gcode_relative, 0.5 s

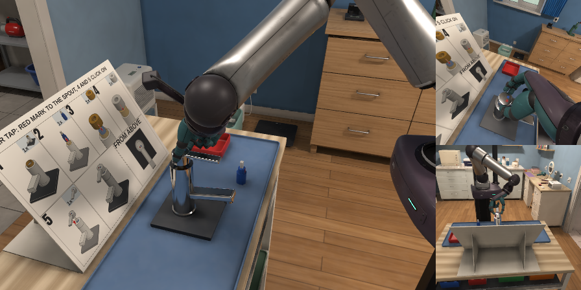R 600 15 182, 40 -9 -91, -21 -98 0, 34, tips 15 21 124, 24 69 126, 6 70 125, -10 40 66, -21 39 60. Base. Camera 477 631 614, 7 -83 -56, -100 -8 0

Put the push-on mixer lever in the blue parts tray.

G91 G1 X-0.4 Y0.2 Z-0.4 A0.0 B0.0 C0.0 S16.0
M100 (thumb) 2.0 20.0 -5.7
M100 (index) -1.6 -11.8 -3.7
M100 (middle) -0.8 -8.2 -3.8
M100 (ring) 0.6 0.4 -3.5
M100 (little) 0.6 -0.1 -3.3
